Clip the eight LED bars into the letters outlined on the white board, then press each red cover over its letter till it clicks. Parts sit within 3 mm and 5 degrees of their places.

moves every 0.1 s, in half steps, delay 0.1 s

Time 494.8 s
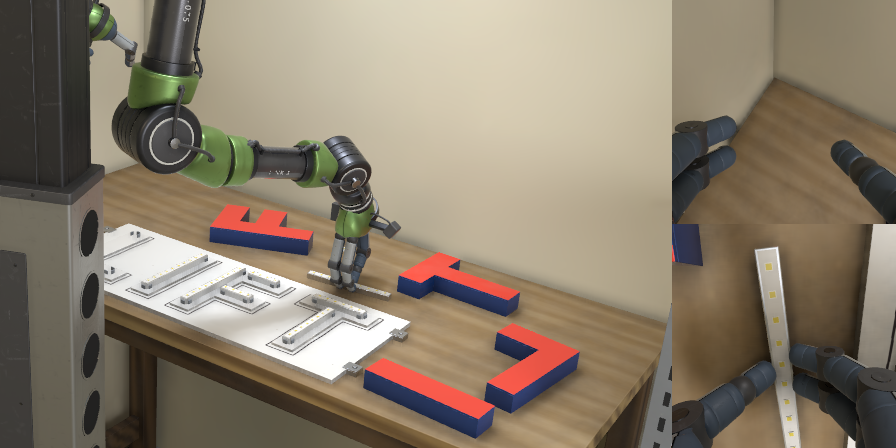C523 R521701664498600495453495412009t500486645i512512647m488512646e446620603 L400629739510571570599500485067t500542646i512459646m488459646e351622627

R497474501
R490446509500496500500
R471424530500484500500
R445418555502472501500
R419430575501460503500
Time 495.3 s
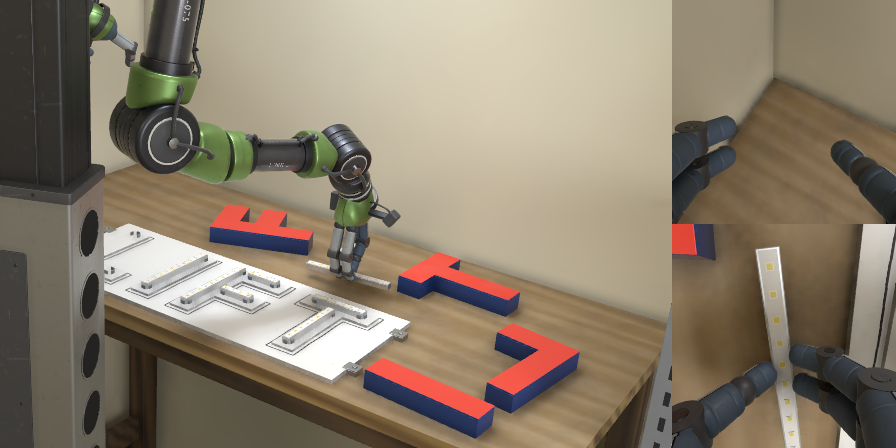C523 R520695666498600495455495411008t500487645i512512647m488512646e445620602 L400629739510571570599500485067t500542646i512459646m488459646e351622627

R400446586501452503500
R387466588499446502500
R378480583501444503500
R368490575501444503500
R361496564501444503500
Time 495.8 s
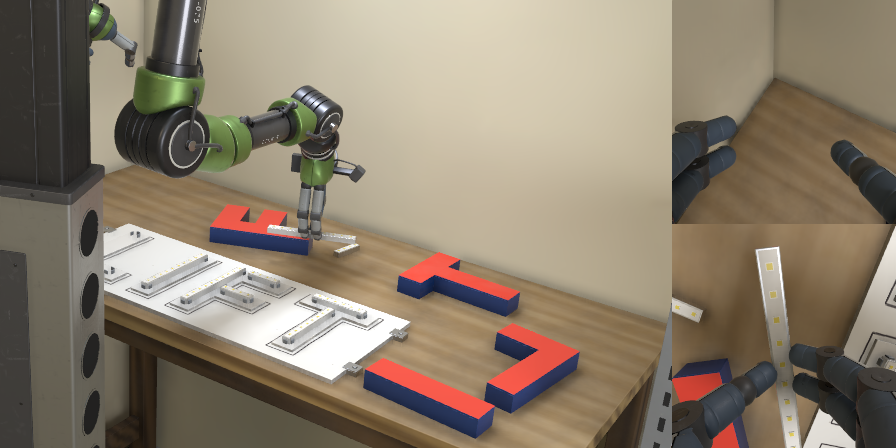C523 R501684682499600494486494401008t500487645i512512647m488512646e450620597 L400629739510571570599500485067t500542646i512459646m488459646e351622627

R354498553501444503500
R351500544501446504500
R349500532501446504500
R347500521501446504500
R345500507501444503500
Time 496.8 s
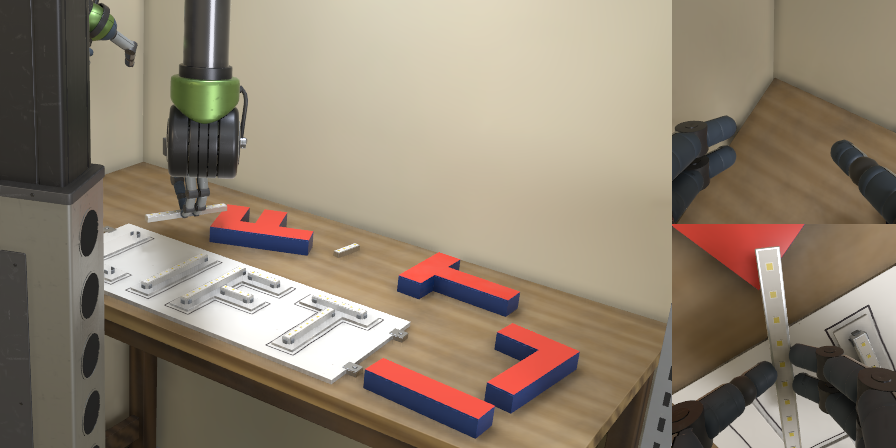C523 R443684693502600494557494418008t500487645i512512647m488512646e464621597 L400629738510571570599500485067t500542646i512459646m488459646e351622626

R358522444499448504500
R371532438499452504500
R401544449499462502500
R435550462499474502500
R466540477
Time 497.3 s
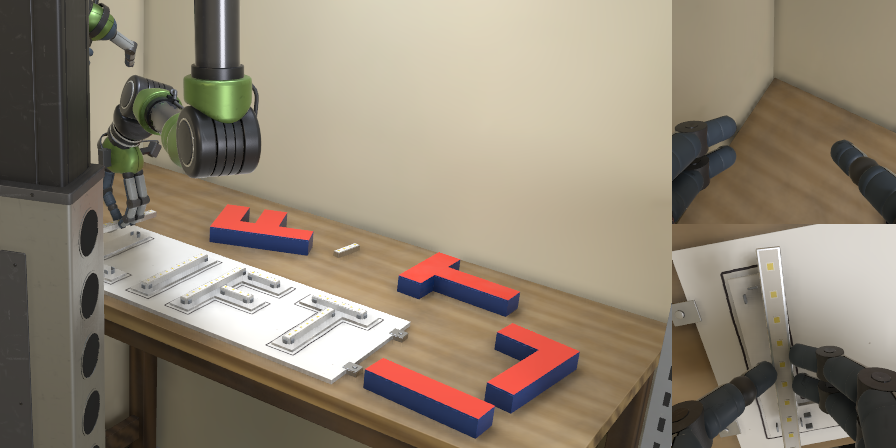C523 R416689684504600494582494442008t500487645i512512647m488512646e469621601 L400629739510571570599500485067t500542646i512459646m488459646e351622626

hold
hold
hold
hold
R501500498
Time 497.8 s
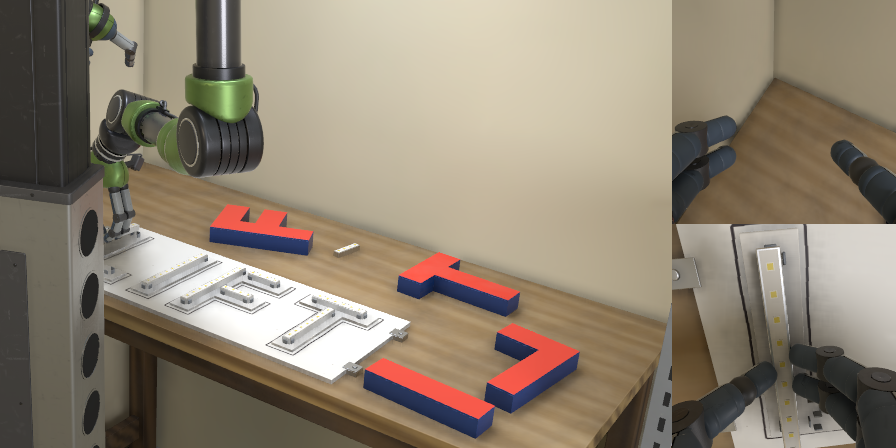C523 R412694681503600494585494447008t500487645i512512647m488512646e469621602 L400629739510571570599500485067t500542646i512459646m488459646e351622627

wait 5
R501502498502502501500
R501506498
R501512498
R501514498500502500500
R500512500
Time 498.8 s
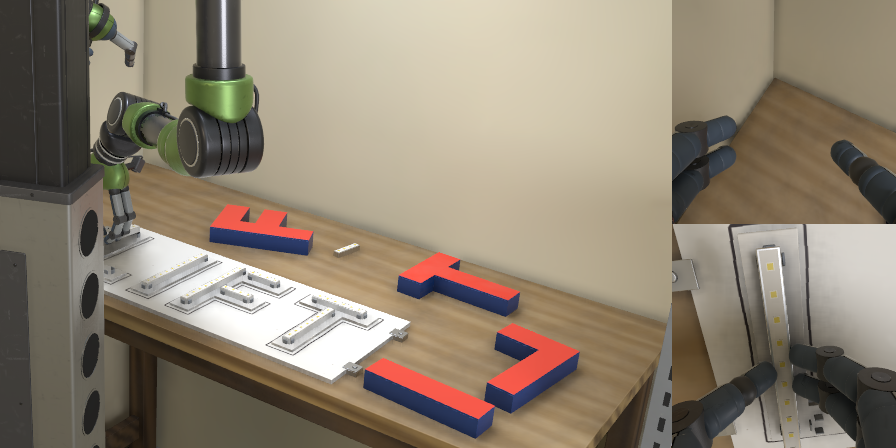C523 R412695681503600495584495447008t500487645i512512647m488512646e469621602 L400629739510571570599500485067t500542646i512459646m488459646e351622627

R502510501
R502508501505500498500
R501508498508500496500
R499506497508500496500
hold
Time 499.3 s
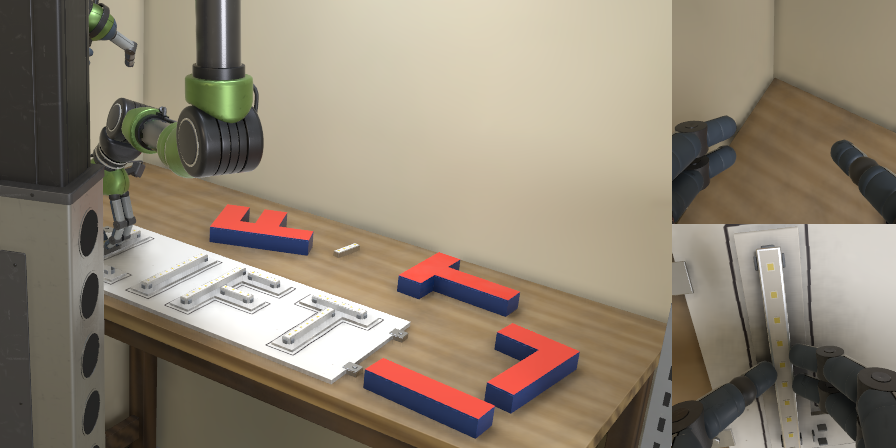C523 R412697682504600496584495446008t500487645i512512647m488512646e469621602 L400629739510571570599500485067t500542646i512459646m488459646e351622627

hold
hold
hold
R501500498t500507497i500492497m500493497
R501498498t500499500i500499500m500499500
R501496498t500499500i500502500m500501500
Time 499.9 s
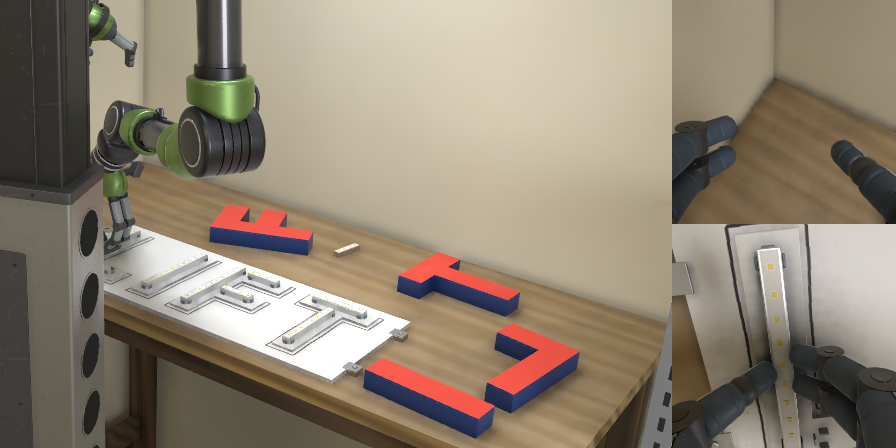C523 R412697681505600498584495446009t500486644i512512647m488512646e469621602 L400629738510571570599500485067t500542646i512459646m488459646e351622627

R501494498t500498500i500503500m500503500
R501486498t500497500i500504500m500504500
R501478498t500497500i500504500m500504500
R501480498i500505500
Rt500498500m500503500
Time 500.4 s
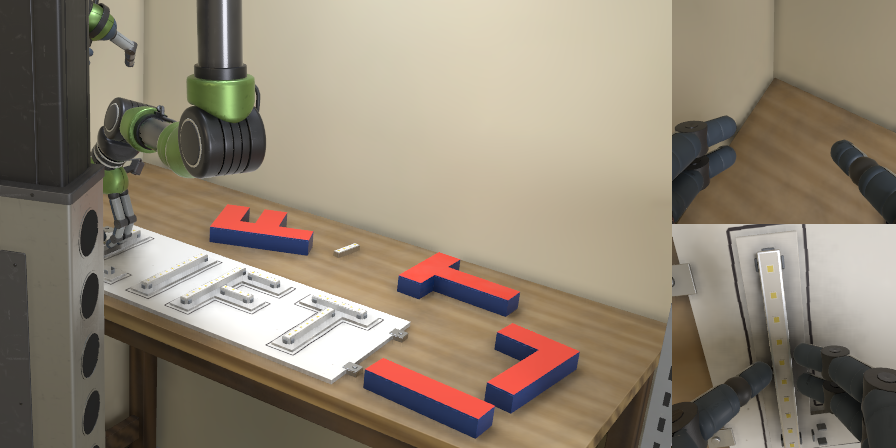C523 R412696682505600498584495446017t500482645i512516647m488516646e470621602 L400629739510571570599500485067t500542646i512459646m488459646e351622627

Ri500502500
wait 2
Rt500499501
hold
Rt500503501i500495500m500496501
R499496497t500505500m500496500
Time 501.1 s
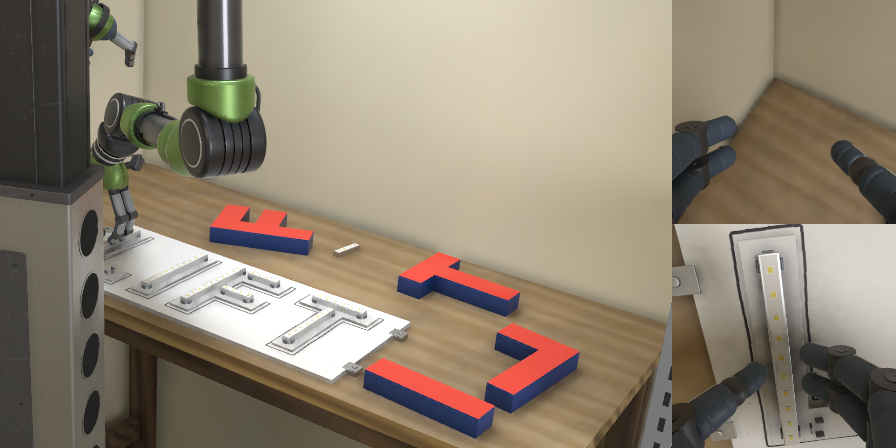C523 R412694682505600498584495446022t500480646i512519647m488519646e470621601 L400629739510571570599500485067t500542646i512459646m488459646e351622627

R499492497500498500500t500506500i500494500m500495500
R499494497498498499500t500506500i500494500m500494500
Rt500505500i500495500m500495500
R499502497498498499500t500502499i500498499m500499499
R499504497t500506497i500495498m500496498
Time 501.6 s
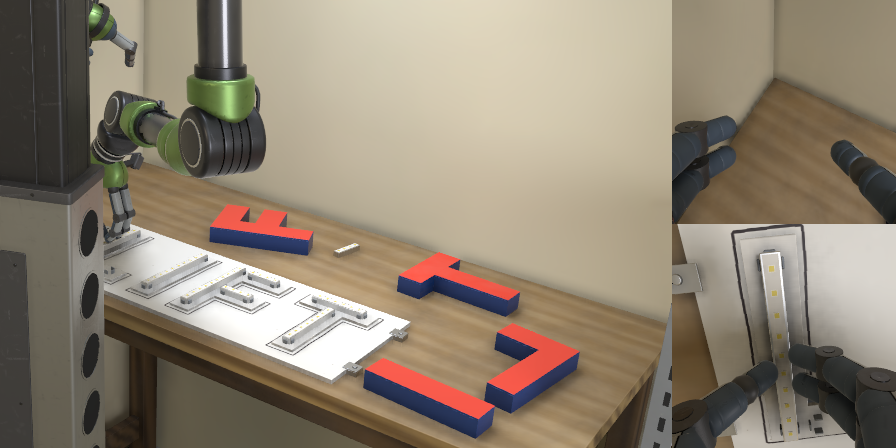C523 R412693681505600498584495447007t500488646i512511647m488512647e470621602 L400629739510571570599500485067t500542646i512459646m488459646e351622627

R499508496t500501500i500499500m500498500
R499512496
R499518497
R499524497
R501526498
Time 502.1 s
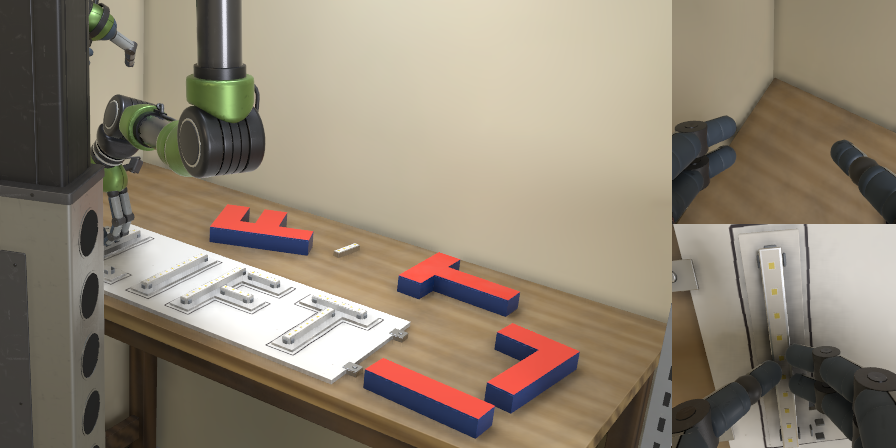C523 R412695681505600497585494447003t500490645i512510647m488510647e469621602 L400629739510571570599500485067t500542646i512459646m488459646e351622627

R501530496
hold
Rt500497502m500498500
Rt500498501i500498500m500498500
Rt500502499i500495498m500495498
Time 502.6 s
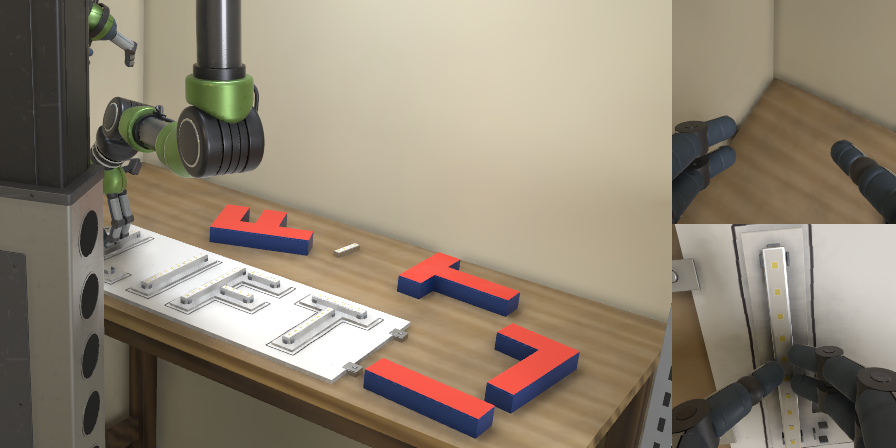C523 R411696681505600498585495447003t500492644i512511646m488512646e469621603 L400629738510571570599500485067t500542646i512459646m488459646e351622626

hold
hold
R503508497i500496499m500496499
R506488496t500496501i500500501m500501500
R515466499t500487502i500509501m500509501
R533446503t500482502i500515501m500515501
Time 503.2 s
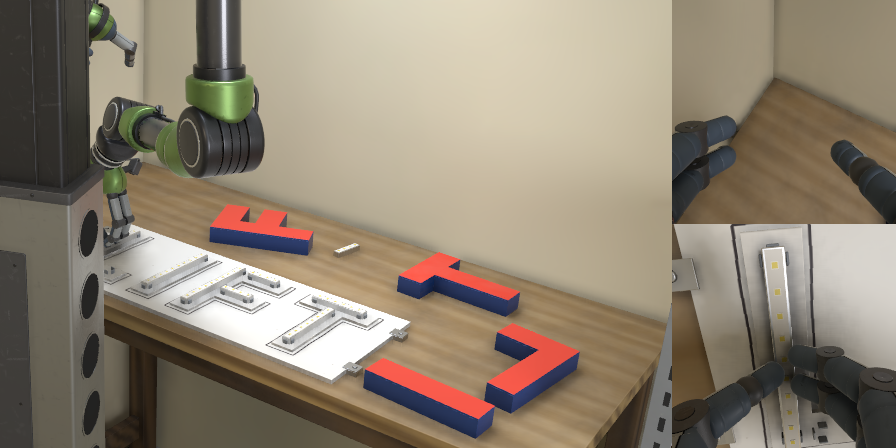C523 R411696681505600497585494447003t500491643i512511646m488511646e469621603 L400629738510571570599500485067t500542646i512459646m488459646e351622626

R569436514500502500500t500484502i500515501m500514501
R608440518500504500500i500510500
R638454525500506500500t500496500
R653470528500508500500
R658484532500508500500
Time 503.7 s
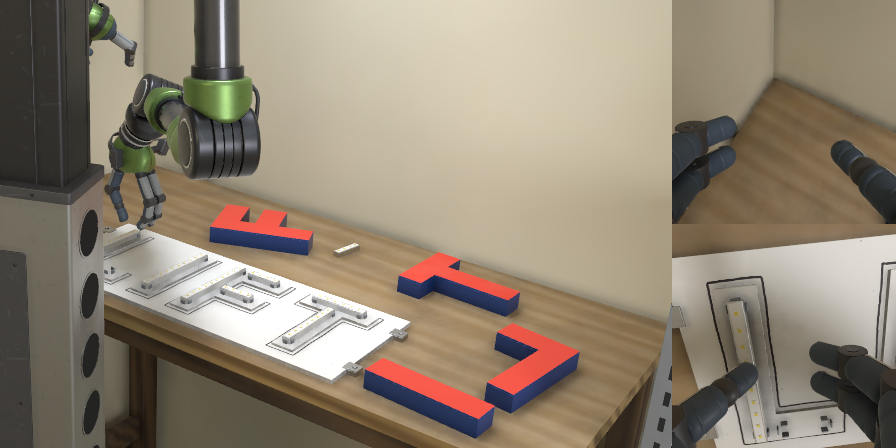C523 R426686684505600497584494446037t500473646i512527647m488526647e468620596 L400629738510571570599500485067t500542646i512459646m488459646e351622627

R660494532501508498500
R662498533501508498500
R663500531501508498500
R663500531
R665500532501506498500
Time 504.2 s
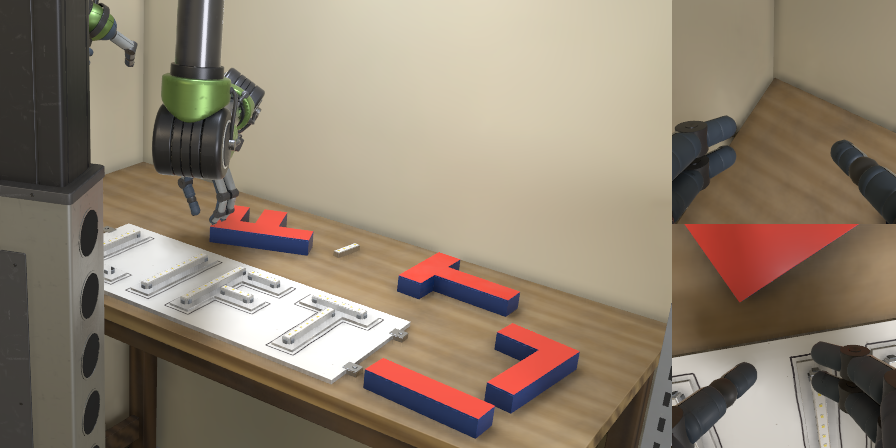C523 R458684691504600497581495441038t500472645i512527647m488527647e460621597 L400629739510571570599500485067t500542646i512459646m488459646e351622627

R665500532501508498500
R665500532499508497500
R665502532499508497500
R665506532499508497500
R661514531
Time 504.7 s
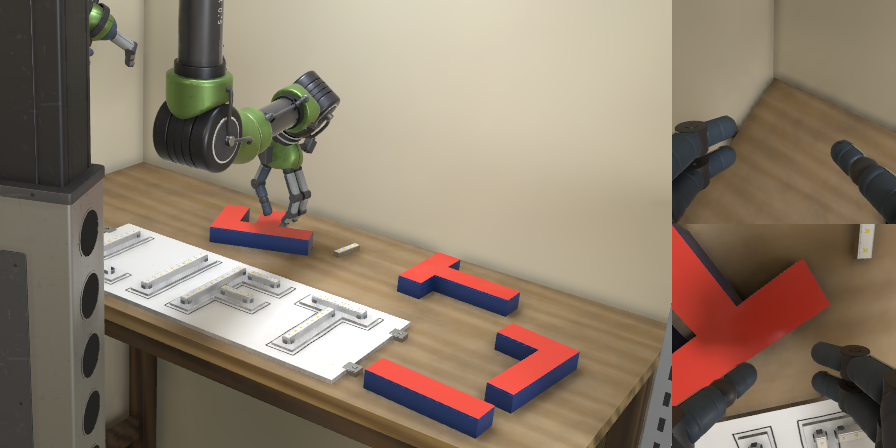C523 R490684697503600497578495437038t500472645i512527647m488527647e461622612 L400629739510571570599500485067t500542646i512459646m488459646e351622626

R651524527501506498500
R617538522501506498500
R580544513
R542536506
hold
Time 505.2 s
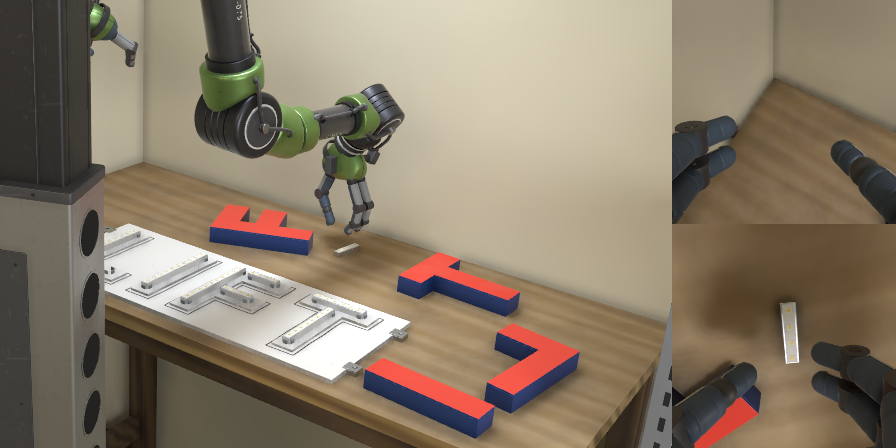C523 R517690703503600496575495434038t500472645i512527647m488527647e473620628 L400629739510571570599500485067t500542646i512459646m488459646e351622626

hold
hold
hold
hold
hold
hold
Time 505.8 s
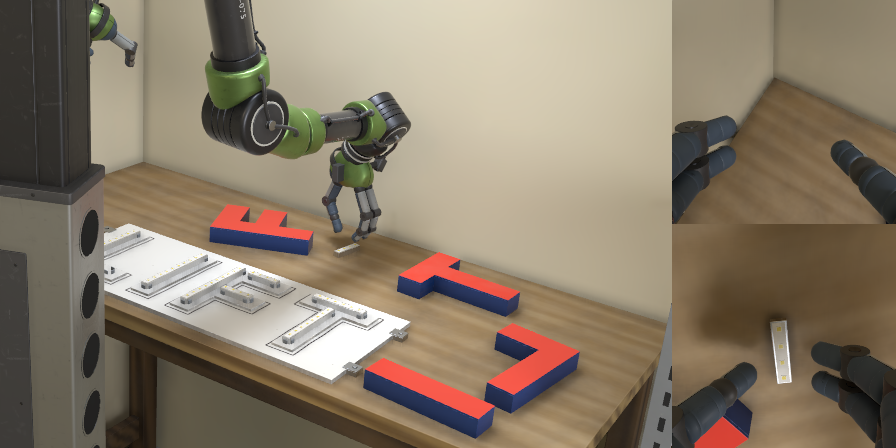C523 R520693703504600496575495434038t500472645i512527647m488527647e475620629 L400629738510571570599500485067t500542646i512459646m488459646e351622626

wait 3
R496512499t500505500i500495500m500494500
R496526499
R496538499t500505500i500495500
R499540497t500505500i500495500m500494500
R499532497t500505500i500495500m500494500
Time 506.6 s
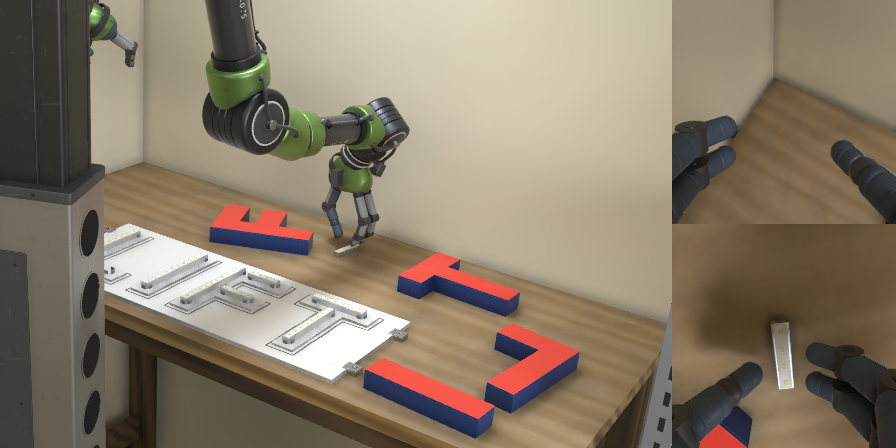C523 R520696703504600496575495434029t500477645i512523647m488522647e475620630 L400629738510571570599500485067t500542646i512459646m488459646e351622626

R499522497t500505500i500495500
Rt500505500i500495500m500494500
Rt500505500i500495500m500494500
Rt500505500i500495500m500494500
Rt500505500i500495500m500494500
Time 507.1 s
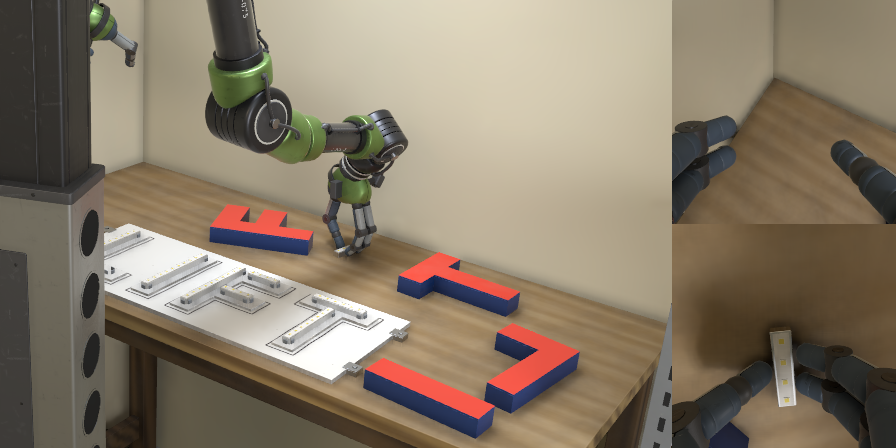C523 R520701703504600496575495434014t500484645i512516647m488514647e476620631 L400629738510571570599500485067t500542646i512459646m488459646e351622626

Rt500500499i500495500m500499499
Rt500504498i500497499m500496498
Rt500511495i500493497m500491496
Rt500518492i500489494m500487494
Ri500488495m500486494
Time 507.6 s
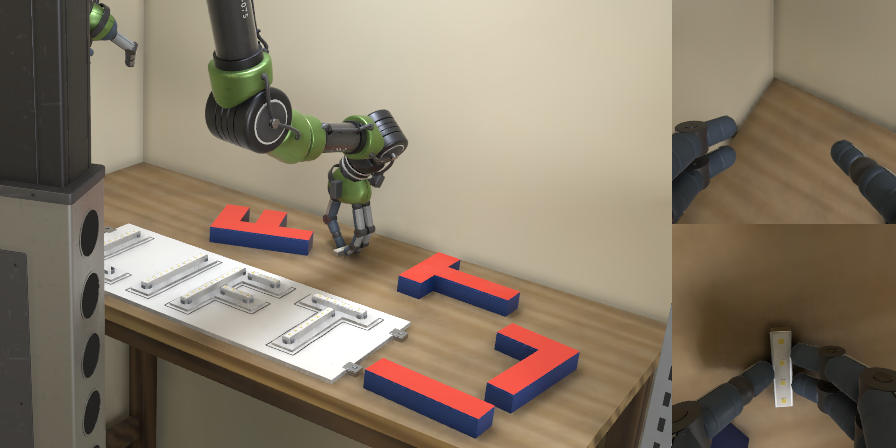C523 R520701703504600496575495434010t500485645i512513647m488512647e476620631 L400629738510571570599500485067t500542646i512459646m488459646e351622626

Ri500488495
R499494497
R497474497500498500500
R487450494500494500500
R462428482500484500500
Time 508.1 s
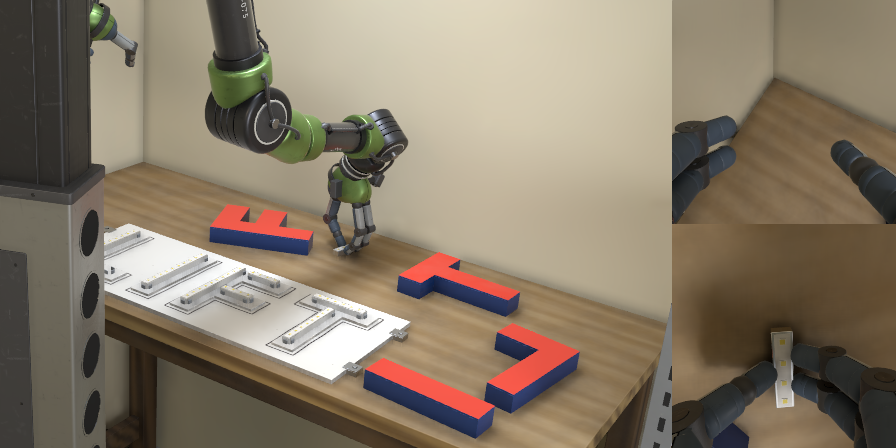C523 R520700703504600496575495434008t500487645i512513646m488512647e476620630 L400629738510571570599500485067t500542646i512459646m488459646e351622626

R432418470501470498500
R403428458503456499500
R382444449503446499500
R372464443503440499500
R366478441503438499500
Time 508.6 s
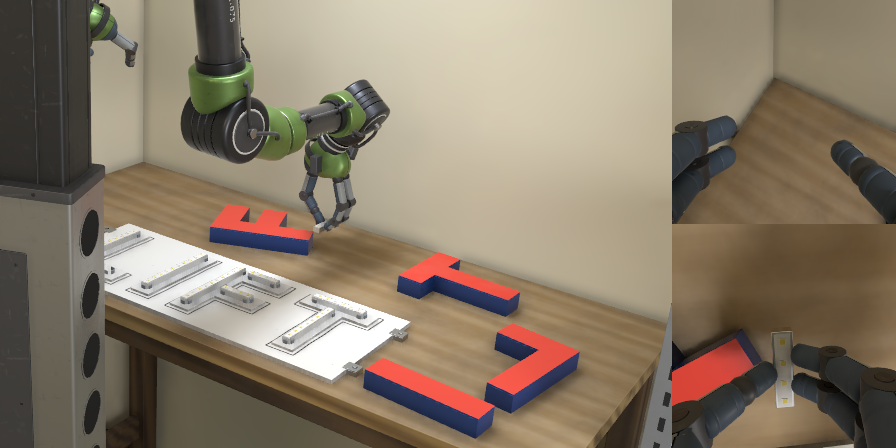C523 R506686698506600499587495451008t500487645i512513646m488512647e467622621 L400629738510571570599500485067t500542646i512459646m488459646e351622626

R366490441502436501500
R364496440504436501500
R364498440504436501500
R364500440504436501500
R364500440504436501500
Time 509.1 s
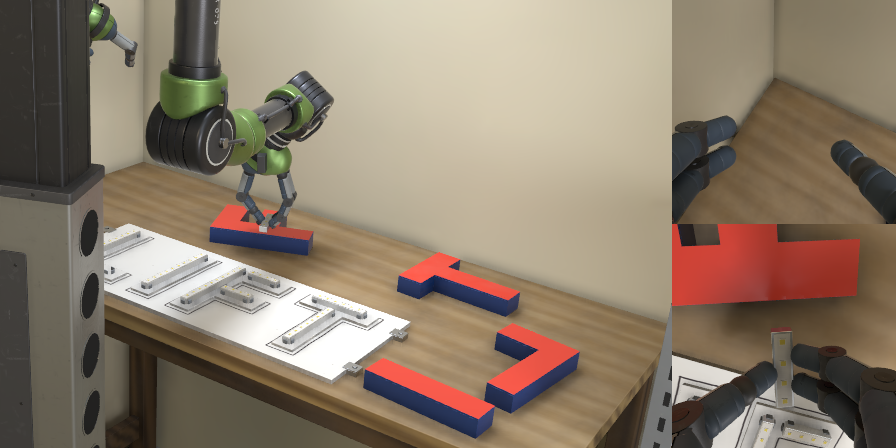C523 R480684687506600504600494492008t500487645i512513646m488512647e458622605 L400629739510571570599500485067t500542646i512459646m488459646e351622626

R366500441503436503500
R367500439503436503500
R367500439503436503500
R365500438503436503500
R364502440503436503500
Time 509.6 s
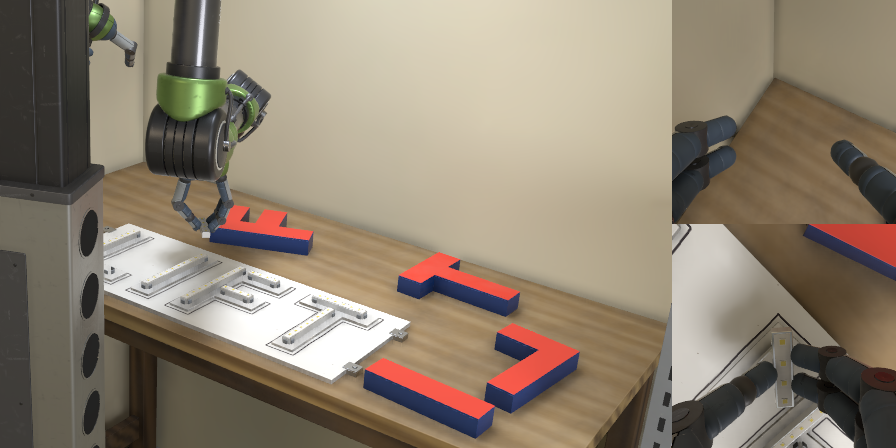C523 R453684675503600508593494536008t500487645i512513646m488512647e460619591 L400629738510571570599500485067t500542646i512459646m488459646e351622627

R366504441503436503500
R365510443501436504500
R369520444501438504500
R377532447501442504500
R404544458501456504500
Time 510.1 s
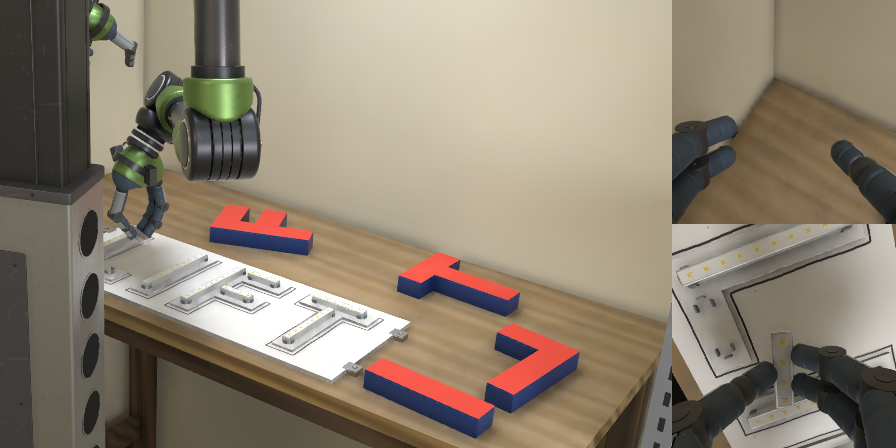C523 R426685664498599510569494572008t500487645i512513646m488512647e471619592 L400629738510571570599500485067t500542646i512459646m488459646e351622627

R438550472501472504500
R467540486501486503500
hold
hold
hold
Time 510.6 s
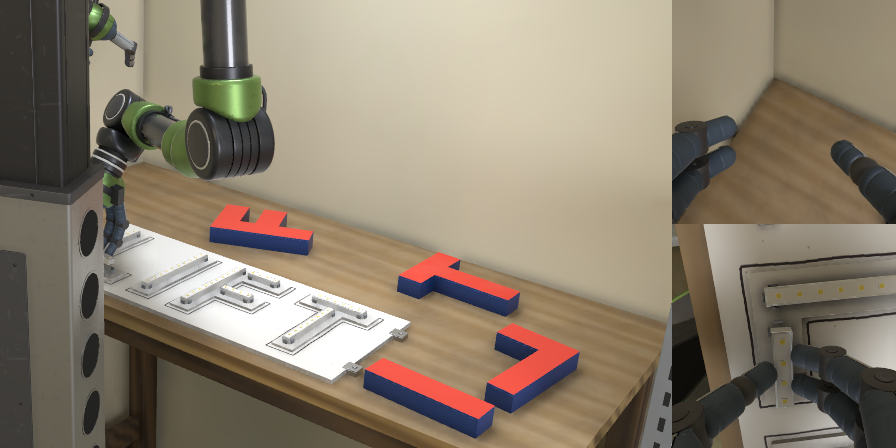C523 R413693659495599510553494585008t500487645i512513646m488512647e473620598 L400629739510571570599500485067t500542646i512459646m488459646e351622627

hold
hold
R500504500500494500500
R499510502500490500500
R500514500
R500516500499494502500
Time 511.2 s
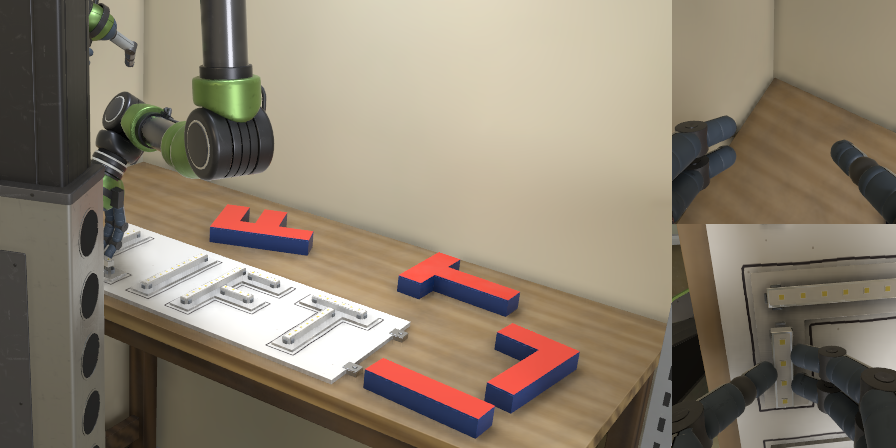C523 R413694659494599510551494586008t500487645i512513646m488512647e472620598 L400629738510571570599500485067t500542646i512459646m488459646e351622627

R503514497
R503510497500500500500
R501508496495500490500
R498508499489500482500
R496506501489500482500t500515494i500487495m500485494
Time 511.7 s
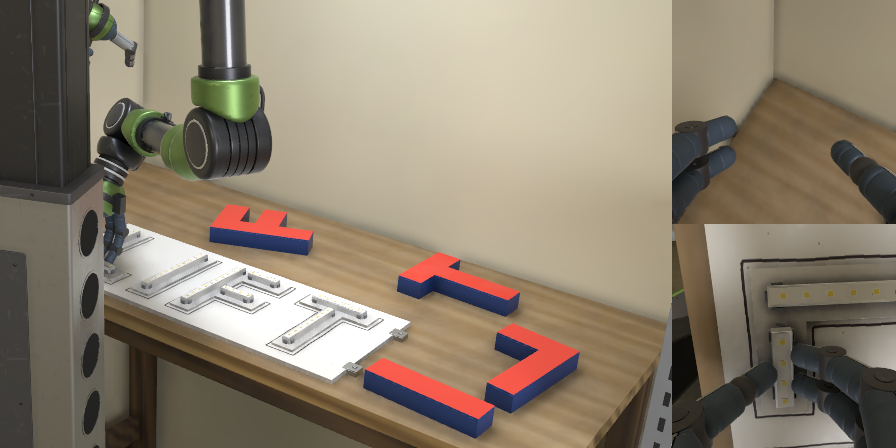C523 R413696659495599509549495587008t500487645i512513646m488512647e472620599 L400629739510571570599500485067t500542646i512459646m488459646e351622627

hold
hold
hold
hold
hold
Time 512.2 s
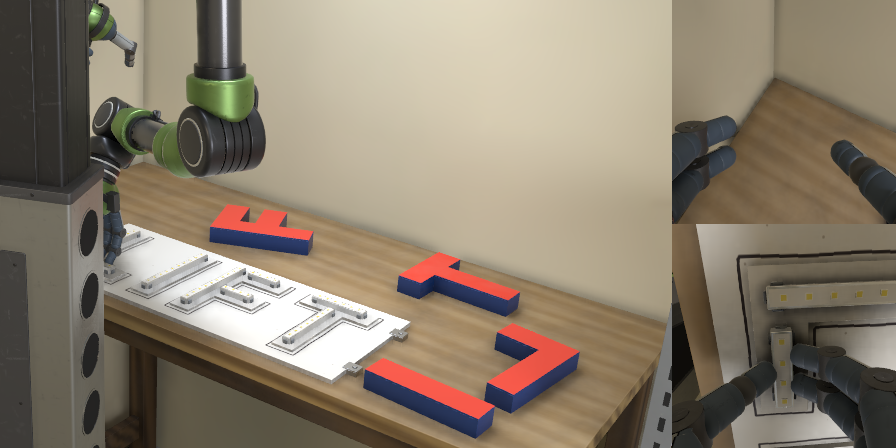C523 R413697659503600504548495587008t500486645i512513646m488511647e469621604 L400629739510571570599500485067t500542646i512459646m488459646e351622627

hold
R501502498
R501502496
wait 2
R501500496t500508497i500494497m500493497
R501498496t500499500i500499500m500499500
Rt500498500i500501500m500501500
R501494496t500497500i500503500m500503500
R501486498t500497500i500504500m500504500
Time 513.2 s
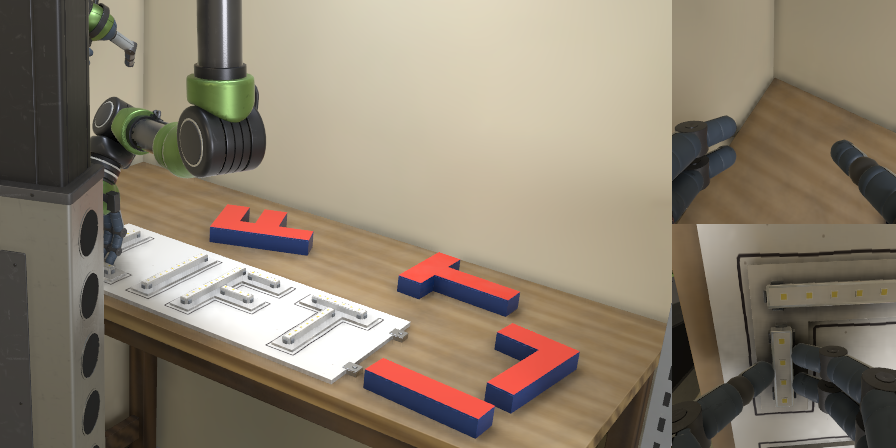C523 R413697659503600504548495587012t500484645i512514647m488513647e469621604 L400629739510571570599500485067t500542646i512459646m488459646e351622627

R501478498t500496500i500505500m500507500
Ri500503500m500505500
R501488498i500502500
hold
hold
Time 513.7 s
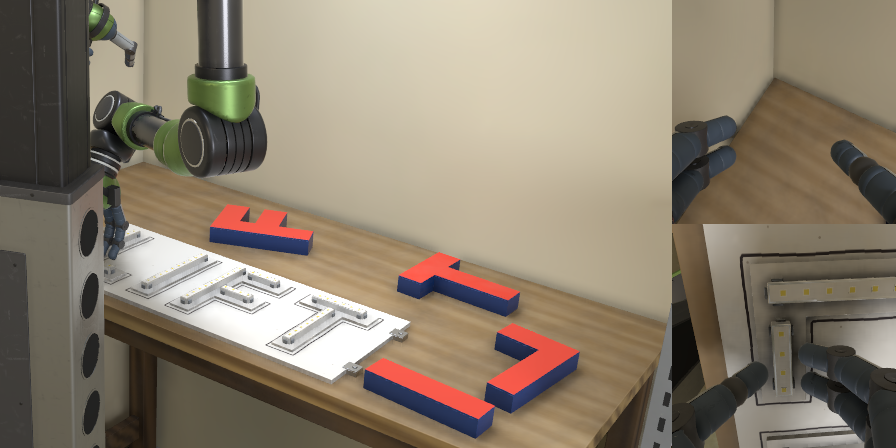C523 R413694659503600504548495587021t500480645i512519646m488519647e470621603 L400629738510571570599500485067t500542646i512459646m488459646e351622627

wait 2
R499496497500502500500t500504500i500495500m500494499
R498492499500504500500
R498494499500506500500m500494500
R498498499500506500500t500504500i500495500m500495500
R498502499t500504500i500495500m500496500
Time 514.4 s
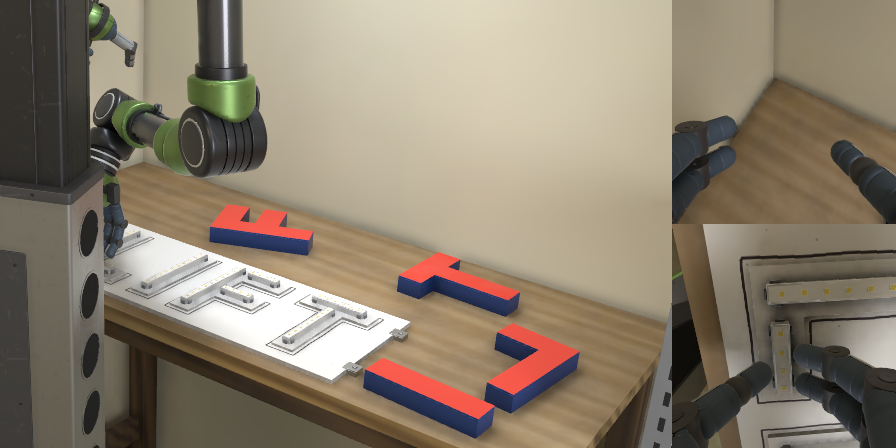C523 R413693659503600504550495587014t500483645i512515646m488514646e470621603 L400629739510571570599500485067t500542646i512459646m488459646e351622627

R498506499500504500500t500504500
R498508499t500501500i500499500
R499512497t500506498i500495498m500495498
R499518497t500502500i500498500m500499500
R501524498t500507497i500494498m500495498
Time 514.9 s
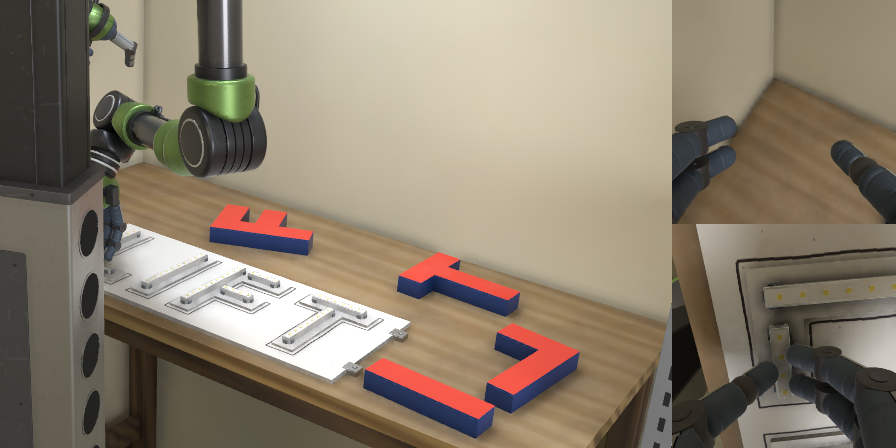C523 R413695659503600504552495585005t500488645i512510646m488510646e469621603 L400629739510571570599500485067t500542646i512459646m488459646e351622627

R501524498t500511494i500491496m500491496
R501530498t500514493i500489495m500490495
Rt500512495m500490496
hold
hold
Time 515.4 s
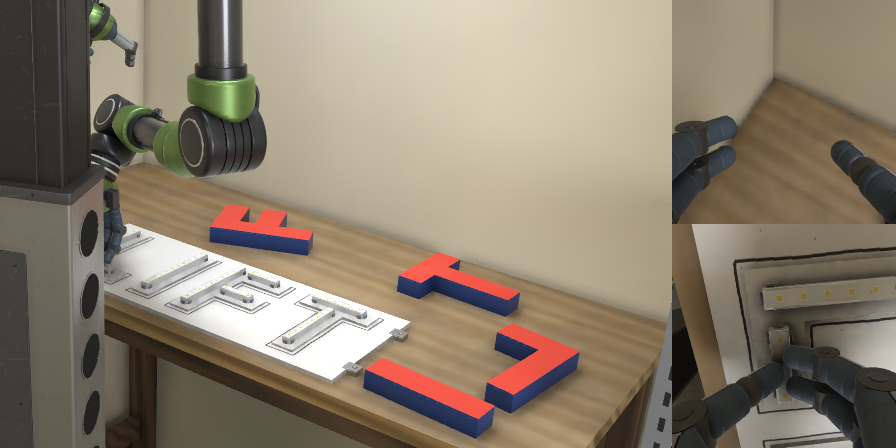C523 R413696659502600505552495585000t500492643i512508645m488508644e469621604 L400629738510571570599500485067t500542646i512459646m488459646e351622626

hold
R501510498t500508497i500493498m500493498 Lt500495500i500505500m500505500
R501490498t500491502i500509502m500509502
R503464503499504502500t500473503i500526502m500526502 Lt500495500i500505500m500505500
R508436513501508503500t500467503i500532502m500532502 Lt500496499i500503500m500503500
R523410538506522508500t500473502i500526501m500526501 Lt500484496i500512498m500512498
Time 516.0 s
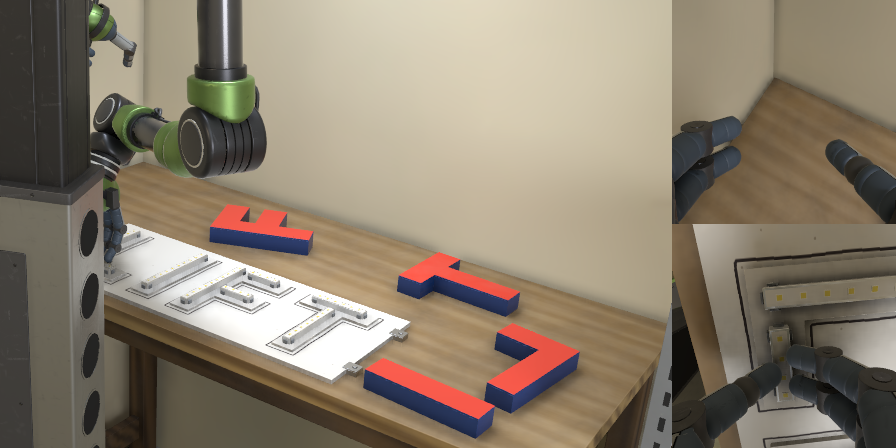C523 R413695660503600504552495585013t500485644i512515646m488515646e469621603 L400629739510571570599500485058t500538646i512463647m488463647e351622627

R542398561509536511500t500486500 Lt500495499i500504499m500504499
R564402584512552515500 Lt500502500i500499500m500499500
R580412598515560518500 L503502497t500508502i500495501m500495501
R598428602519564517500 L520516492496500501500
R609438599522566516500 L543534487491500501500
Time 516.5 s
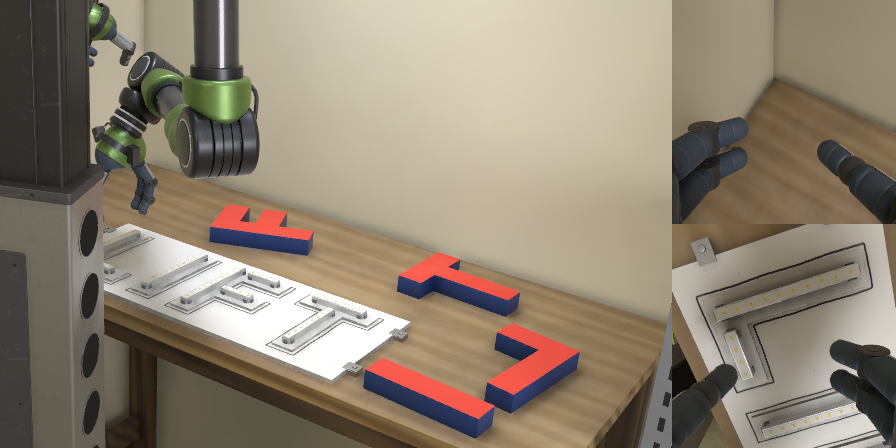C523 R421677672496599510573496569065t500458646i512540647m488540647e468621599 L400629738510571570599500485051t500534645i512466646m488466646e351622627

R621446591523568514500 L571558478487500502500
R628450583524568510500 L595576470482500502500
R636452573526566509500 L610590464480500504500
R642454562527566507500 L617594462478502503500
R645456551527564503500 L618598460478502503500
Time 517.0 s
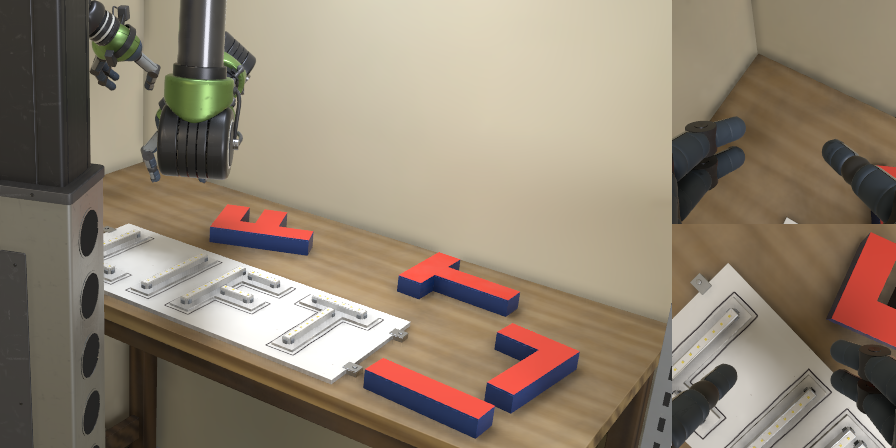C523 R445665691494596527596498529065t500458646i512540647m488540647e461620595 L414640735509577563599500485054t500536645i512465646m488465646e352622629

R649456539525564500500 L619598461476502502500
R651456527526562498500 L619598461476502502500
R653456517527562497500 L619598461476502502500
R653458504525560496500 L617598462478502503500
R654458494523560493500 L615600462478500503500
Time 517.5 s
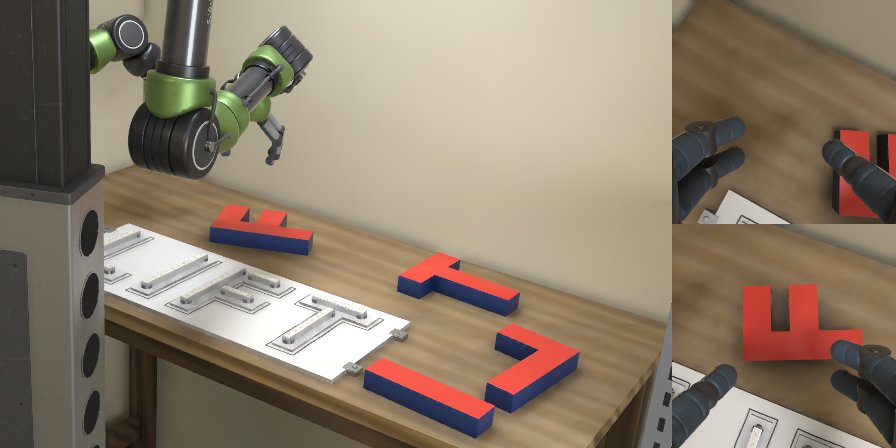C523 R475656700507590544599499486065t500458646i512540647m488540647e453620595 L438661727507587550599500484054t500536645i512465646m488465646e359622638

R654460484522558491500 L612602463478500503500
R653460475523558489500 L603602466478500501500
R650460463521558488500 L579592473483502500500
R647460454520556486500 L553578480
R642460444518556485500 L527550488494500500500
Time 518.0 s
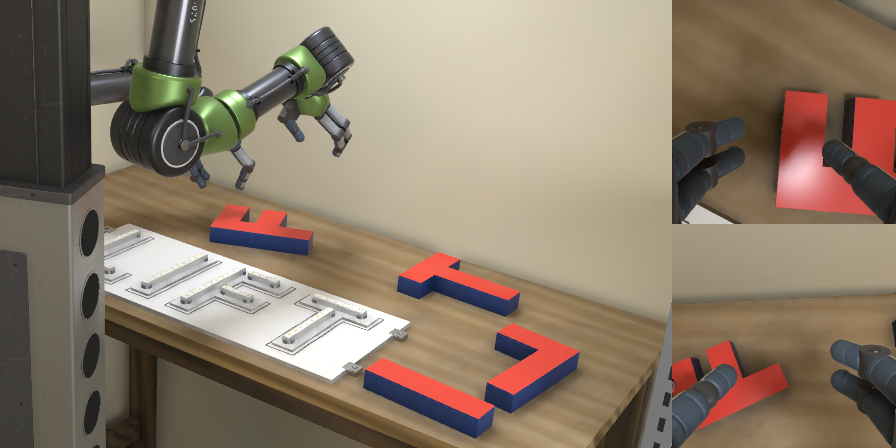C523 R506648697530582550585500448065t500458646i512540647m488540647e447620598 L459681720505593536599501484054t500536645i512465646m488465646e373618648

R632462436516552484500 L511526493
R610466439513546486500
R586474447511536487500
R552484465
R526492481502512494500
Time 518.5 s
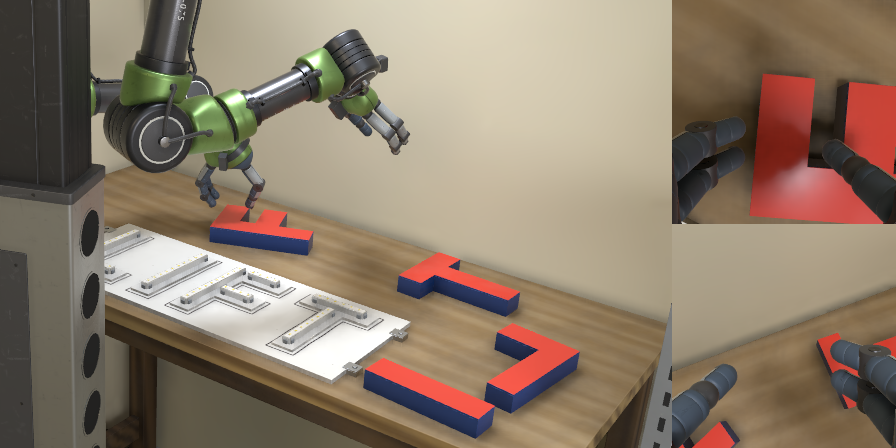C523 R532641686553573544564501423065t500458646i512540647m488540647e443619602 L463688719505594534599500484054t500536645i512465646m488465646e377617650

hold
hold
hold
hold
hold
hold
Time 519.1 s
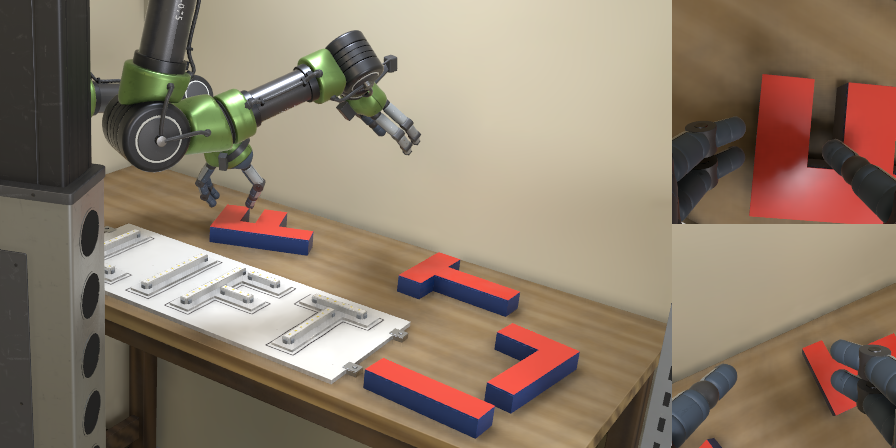C523 R535640684556571542560500420065t500458646i512540647m488540647e442619602 L463688719505594534599500484054t500536645i512465646m488465646e377617650

R496498499
hold
R496496499
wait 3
L498516499
L498534499
L496548499501502498500
L496550499
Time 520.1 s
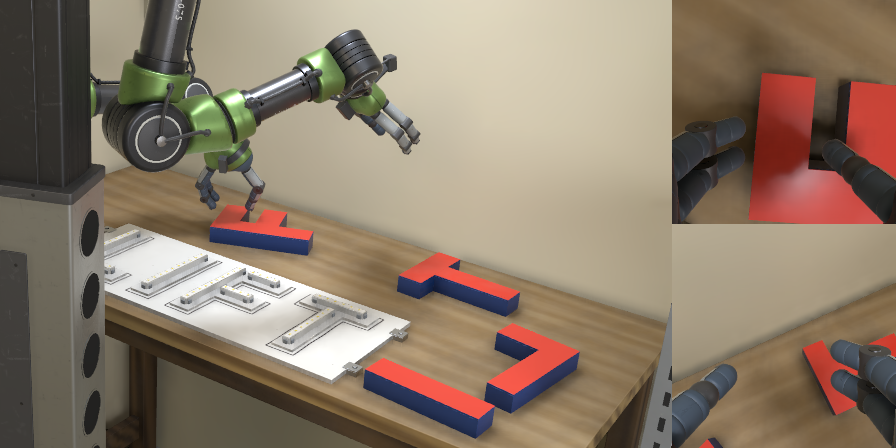C523 R535640684556571542560500420065t500458646i512540647m488540647e442619602 L463690719505594534599500484054t500536645i512465646m488465646e377617650

L496540499
L498528499
hold
L498506499
hold
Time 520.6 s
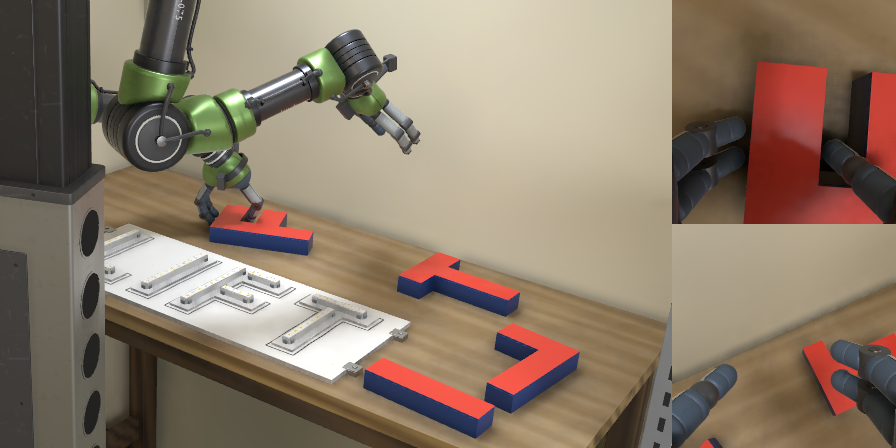C523 R535640684556571542560500420065t500458646i512540647m488540647e442619602 L463698719506594534599500483054t500536645i512465646m488465646e379616652

hold
hold
Lt500496500i500504500m500504500
Lt500495500i500505500m500505500
Lt500495500
Lt500495500i500505500m500505500
